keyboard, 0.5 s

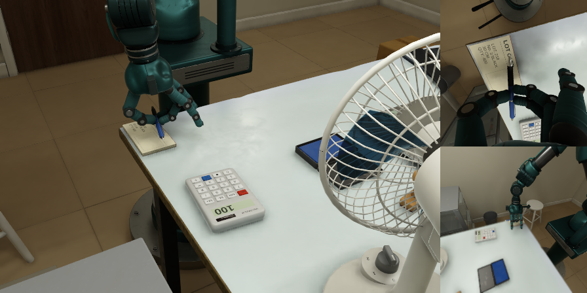R -127 491 805, 12 99 3, 95 -12 27, 3, tips 0 -15 129, 35 83 143, 12 6 131, -12 6 131, -35 78 145. Camera 543, 0 57 82, 100 0 0

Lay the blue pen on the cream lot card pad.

> a17 f31 w11 e1 x3
